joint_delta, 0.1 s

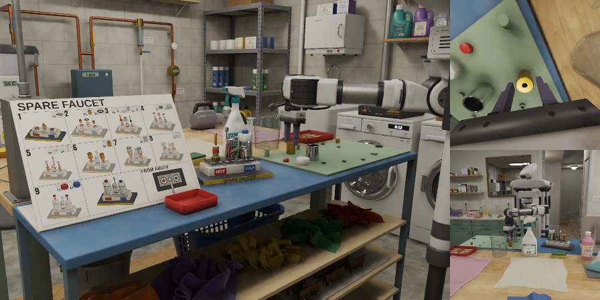R joints -47 91 89 90 89 91 55, 797 22 921, 0 0 -100, 99 -15 0, 46. Torso joints 651. Base. Camera -339 1082 1208, 82 -54 -21, -55 -84 1

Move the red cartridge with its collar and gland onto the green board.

R496525477497475523505500 B500500500
